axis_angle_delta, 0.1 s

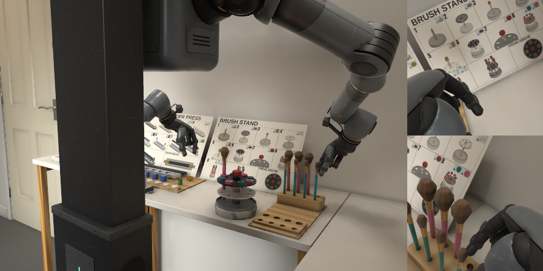R 591 -231 946, -22 34 -91, 92 38 -8, 8, tips 16 29 124, 25 64 125, 6 43 74, -13 40 67. L 417 209 975, 0 -26 -97, -99 -10 2, 20, tips 17 -21 123, 26 -71 124, 6 -44 75, -13 -40 67. Base. Camera -528 -605 1250, 77 61 -17, 62 -78 1

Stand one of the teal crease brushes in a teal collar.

right position: -0.7 0.9 -0.1; rotation: 0.92 0.22 -0.32 0.1; gripper: 0.0; thumb: 0.0 0.5 0.0; index: -0.1 -0.5 0.0; middle: 0.0 0.0 0.0; ring: 0.0 0.0 0.0
left position: 0.0 0.0 0.0; thumb: 0.0 0.1 0.0; index: 0.0 0.1 0.0; middle: 0.0 0.0 -0.1; ring: 0.0 0.0 0.0
base: 0.0 0.0 0.0
